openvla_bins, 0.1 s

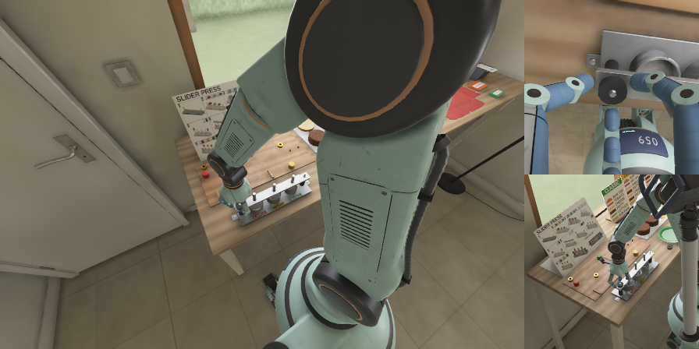R -81 107 628, 0 58 82, 100 -7 5, 43, tips 0 -29 147, 26 15 147, -25 15 147. Base. Head -30 55. Camera 670, 0 -58 -82

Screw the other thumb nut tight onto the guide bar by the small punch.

130 122 121 128 126 126 78 128 128 128 128 128 128 128 128 128 128 128 128 128 128
